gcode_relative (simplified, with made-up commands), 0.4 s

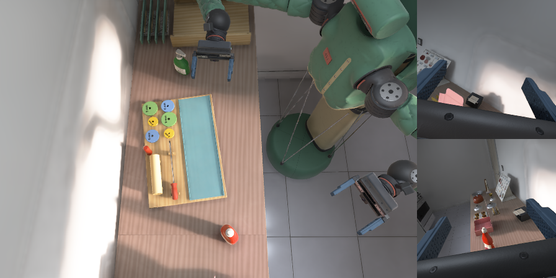R 708 9 655, 47 88 -7, 88 -47 -1, 110. L 521 568 683, 98 15 10, 15 -99 5, 110. Base. Camera 875 544 1607, -8 -33 -94, -93 37 -5

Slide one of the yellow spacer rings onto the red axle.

T2 G91 G1 X46.9 Y-12.0 Z26.6 A6.6 B-7.2 C-6.6 S110.0
